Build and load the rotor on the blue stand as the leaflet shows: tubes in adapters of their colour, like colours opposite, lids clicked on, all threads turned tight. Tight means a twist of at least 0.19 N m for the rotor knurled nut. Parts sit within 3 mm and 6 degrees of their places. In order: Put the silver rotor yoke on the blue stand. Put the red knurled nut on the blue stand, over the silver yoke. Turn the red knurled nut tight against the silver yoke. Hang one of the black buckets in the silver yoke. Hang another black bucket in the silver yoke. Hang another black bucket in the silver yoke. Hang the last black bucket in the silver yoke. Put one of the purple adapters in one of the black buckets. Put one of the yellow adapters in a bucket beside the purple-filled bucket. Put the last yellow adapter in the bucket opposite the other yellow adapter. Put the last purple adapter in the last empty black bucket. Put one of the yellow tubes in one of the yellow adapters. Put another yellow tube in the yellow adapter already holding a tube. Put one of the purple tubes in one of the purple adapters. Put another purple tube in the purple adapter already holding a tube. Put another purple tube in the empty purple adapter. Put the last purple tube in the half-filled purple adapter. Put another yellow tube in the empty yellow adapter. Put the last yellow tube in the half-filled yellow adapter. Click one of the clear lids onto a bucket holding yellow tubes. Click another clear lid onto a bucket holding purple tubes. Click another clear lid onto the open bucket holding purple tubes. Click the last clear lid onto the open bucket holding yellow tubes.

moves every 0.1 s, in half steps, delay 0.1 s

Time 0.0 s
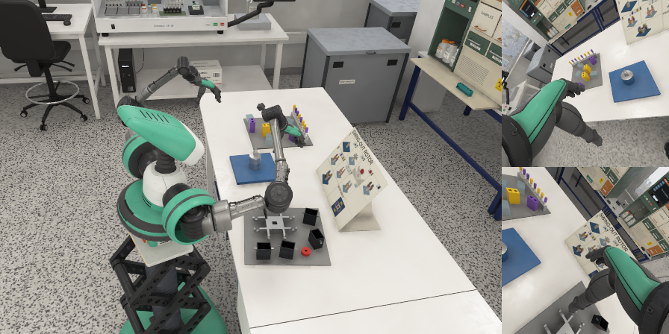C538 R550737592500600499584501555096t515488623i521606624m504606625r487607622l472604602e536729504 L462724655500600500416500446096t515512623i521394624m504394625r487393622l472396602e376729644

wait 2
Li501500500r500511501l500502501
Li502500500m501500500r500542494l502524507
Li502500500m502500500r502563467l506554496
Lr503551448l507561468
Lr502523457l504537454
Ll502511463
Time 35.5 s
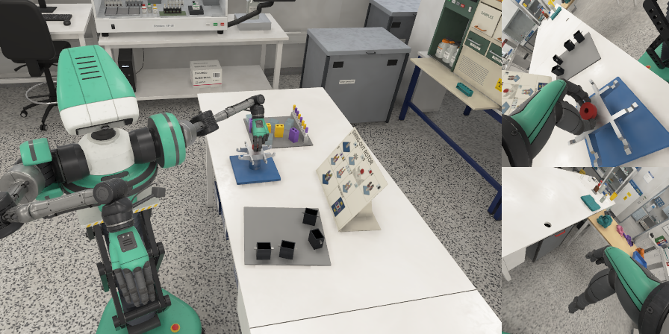C538 R446698394500600500548500412096t515488623i521606624m504606625r487607622l472604602e355680424 L521775646501600501483499599032t515480625i524433626m506433625r490457556l478458551e464724611

Lt500495499i500504499m501502499r500503510l501503509
L498498501501496502500i500503499r500501505l500501504
L500498503501484502500t500499500i500501500m500501500r500499500l500499500
L498498504500466500500t500501500i500499500m499500500r500497496l500499497
L498500504500434500500t500502500i500499500m499499500r500498497l500499498
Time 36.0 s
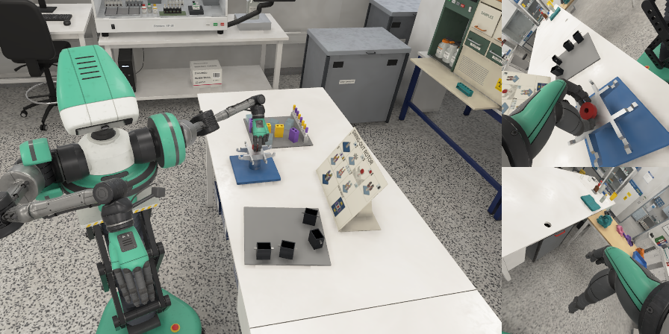C538 R446698394500600500548500412096t515488623i521606624m504606625r487607622l472604602e355680424 L521775646500600501480499598032t514480624i524432626m506432625r490458561l478459555e463724611

L500500503500406500500t500503500i499499500m500499500r500500498l500499499
L498500501502390499500t500504500i499498500m500498500r500500498l500499499
L498500501502388499500t500504500i499497499m500497499l500500499
L500500500500388497500t500501500i500497499l500500499
L502500499500388497500m500498499r500500499e431564454
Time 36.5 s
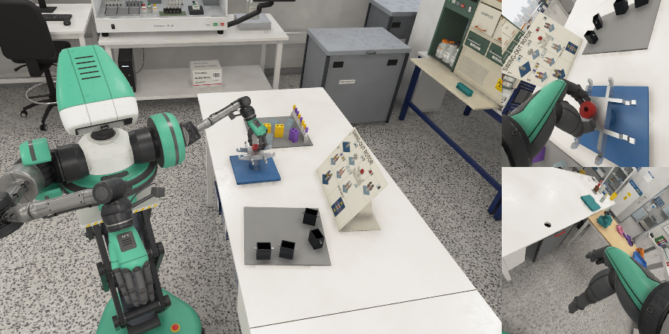C538 R446698394500600500548500412096t515488623i521606624m504606625r487607622l472604602e355680424 L520775647499600502417498556040t514484624i523428626m506428626r490457557l478458552e442739608

L500500497500388497500m500499500
L500500497500388497500t501499500i500498500m500498500r500501502l500500501
L502500499502388499500t501498500r500502506l501502504e484544456
L502500499502388499500i500499500m501499500r500501504
L502500499502390499500r500503504l501502505
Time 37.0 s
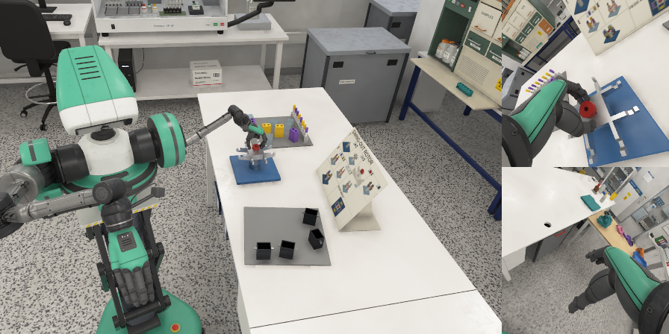C538 R446698394500600500548500412096t515488623i521606624m504606625r487607622l472604602e355680424 L520775647499600501408500461043t515483624i523425625m506425625r490458559l478459553e430753597

L502498499503390500500r500502504l501501504
L502498499501388502500l501501503
L502498499501392502500l500500502
L502500499501412502500r500499502
L502500499501438502500
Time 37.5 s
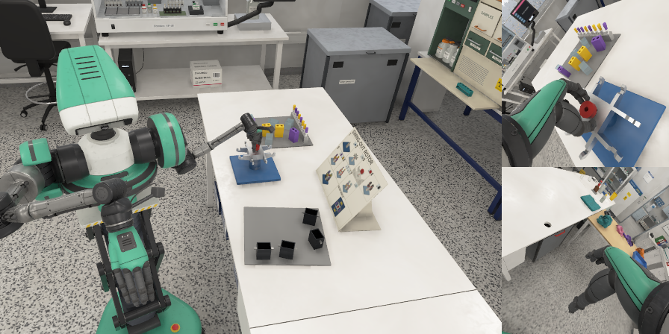C538 R446698394500600500548500412096t515488623i521606624m504606625r487607622l472604602e355680424 L520775647500600501489501401042t515482624i524425625m507425625r490460565l479461559e446760590

L500500500500468503500
hold
hold
hold
Lt500497500i500502500m500502500
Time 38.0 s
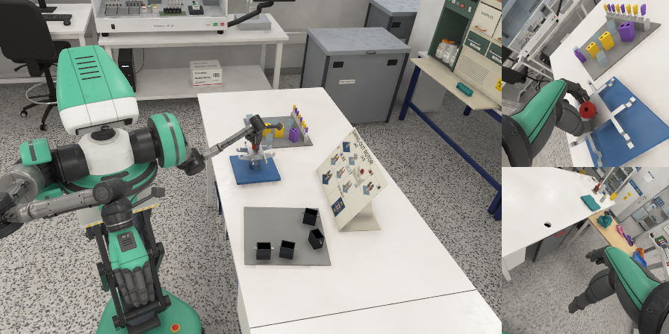C538 R446698394500600500548500412096t515488623i521606624m504606625r487607622l472604602e355680424 L521775647500600501509501400042t515482624i524425625m507425625r490460566l479461560e450759589

L501500502500504500500t500495500i500504500m500504500
L501500502500510500500t500495500i500504500m500504500
L498500501500522500500t500495500i500504500m500504500
L498500501498556501500t500500499i500501500m500501500
L498500501498588501500t500493498i500502499m500502499r500500499l500500499
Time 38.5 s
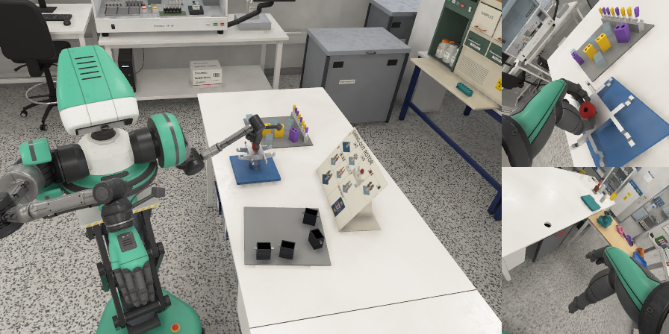C538 R446698394500600500548500412096t515488623i521606624m504606625r487607622l472604602e355680424 L521775647499600501501501400033t515478625i524429625m506429625r490460566l479461560e449759590

L498500501499606498500t500485497i499506499m500506498r500500497l501500497e419488518
L498498501499610498500t500479495i499508498m500508497
L497498503499610498500r500500497
L500498503499610498500i499509498m500509497r500500497l501500498
L500498503497610497500l500500498
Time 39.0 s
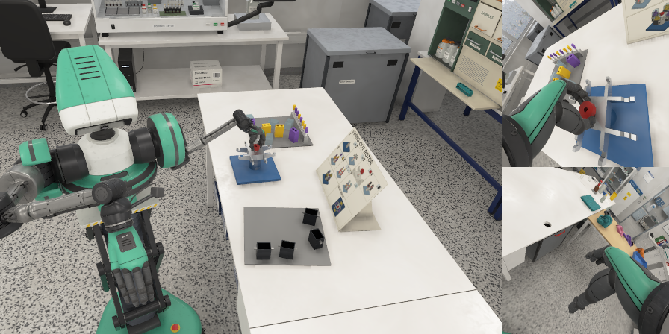C538 R446698394500600500548500412096t515488623i521606624m504606625r487607622l472604602e355680424 L521775646498600501424499435030t516475624i524430625m506430624r490460563l479461557e432755595

L500498503497610497500r500500497l500500498e508460538
L500498503497610497500t499481495r500500497l500500498
L500498503499612498500
L500498503499612498500r500499497l500499498
L501498502499610498500
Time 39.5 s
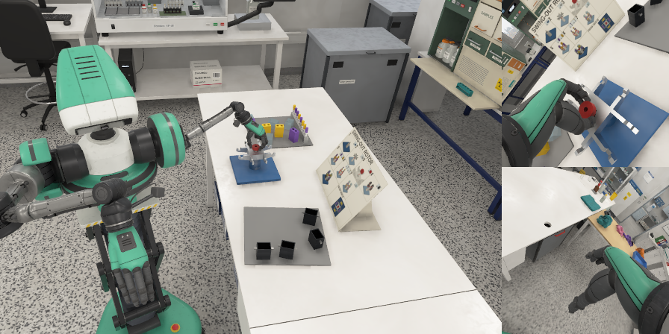C538 R446698394500600500548500412096t515488623i521606624m504606625r487607622l472604602e355680424 L520775647499600501407498536030t516475624i524430625m506430624r491460559l479461553e439741607

L501498502499610498500
L500496500499606498500t498482495r499499499l500499499
L500496500499586498500
L500496500498562501500
L502496499498534501500r500498499l500499499
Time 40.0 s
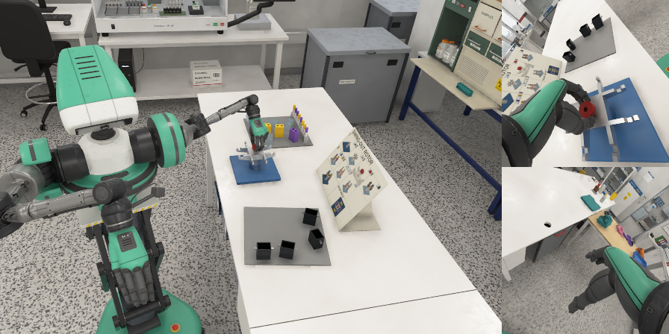C538 R446698394500600500548500412096t515488623i521606624m504606625r487607622l472604602e355680424 L520775647501600501465500594030t516475624i524430625m506429625r490458556l478459552e460725612

L502496499500514500500
hold
Lt498485496i499507498m500508498
L500496497500498500500t499491498i500504499m500505499
L500496497501484502500t500497500i500502500m500502500
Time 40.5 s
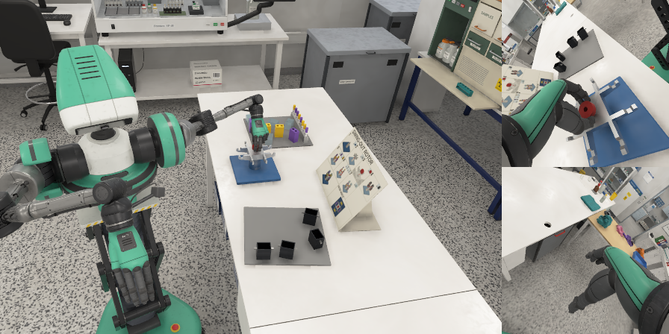C538 R446698395500600500548500412096t515488623i521606624m504606625r487607622l472604602e355680424 L520775647501600501475500597030t516475624i524430625m506429625r490457556l478458551e462724612

L502496496501466502500t501500500i500499500m500499500
L502498499500434500500t500501500
L500498500500406500500i499498500m500498500
L497500500500390500500t501500500i500497500m500497500e400580473
L499500498502386499500t501501500i500497500
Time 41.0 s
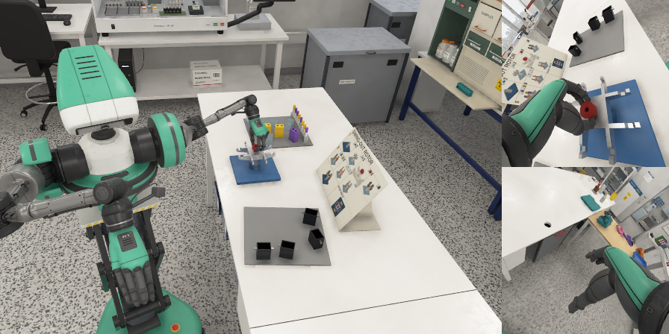C538 R446698395500600500548500412096t515488623i521606624m504606625r487607622l472604602e355680424 L521775647499600501437498578035t515479625i524429625m507428625r490457556l478458551e449733611

L499502498500386497500e422572453
L502500499500388497500t501501499e449572444
L500502500502388499500t500501500r500502502l500501502
L500502500502388499500r500501504l500501503e484554449
L500500500502388499500t499501500r500501503
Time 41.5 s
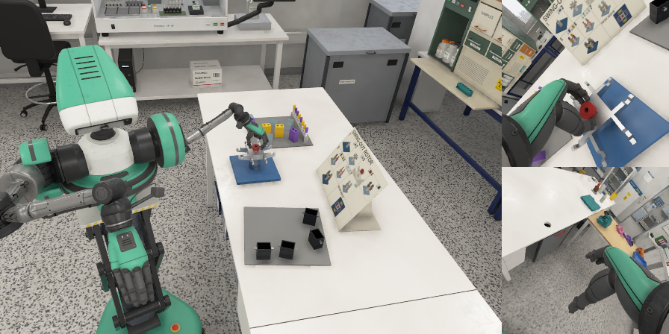C538 R446698394500600500548500412096t515488623i521606624m504606625r487607622l472604602e355680424 L521775647499600501402500479039t516480624i524426625m507426625r490458557l478459552e431753597

L500500500501388502500r500501506l501502504
L500502500501386502500i500499500l501501503
L501502502501386502500m500499500r500501505
L503500500501386502500r500501503l500500502
L502500499503392503500r500500502
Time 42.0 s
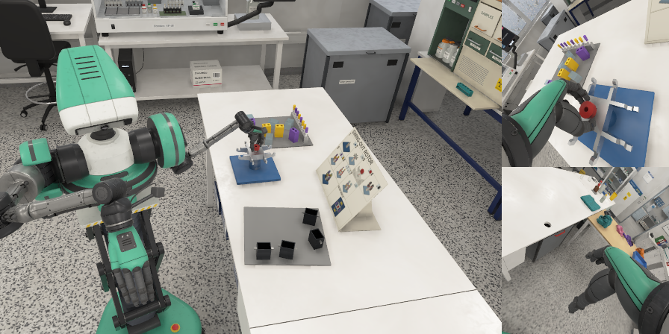C538 R446698394500600500548500412096t515488623i521606624m504606625r487607622l472604602e355680424 L520775647501600500464500407040t515481624i524425625m507425625r490459564l479460556e443760589

L502500499503412503500l500500502
L500500500501438504500r500500501
L497500500500466503500
Ll501500501
hold
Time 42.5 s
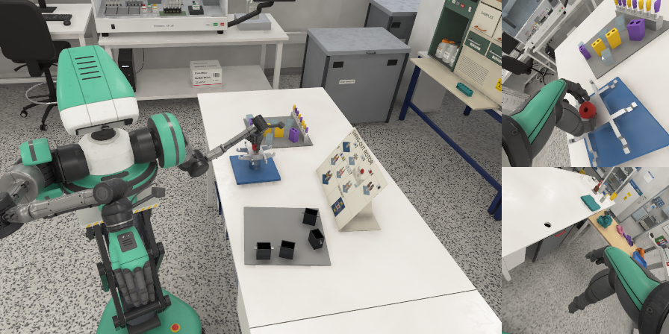C538 R446698394500600500548500412096t515488623i521606624m504606625r487607622l472604602e355680424 L521775647500600501521501402041t515481624i524425625m507425625r490460566l478460559e454760587

Ll500501501
Lt500498500i500502500m500503500
L503500500498502501500t500496500i500504500m500505500
L504500502498506501500t500496500
L501500502500512500500t500496500i500504500m500505500
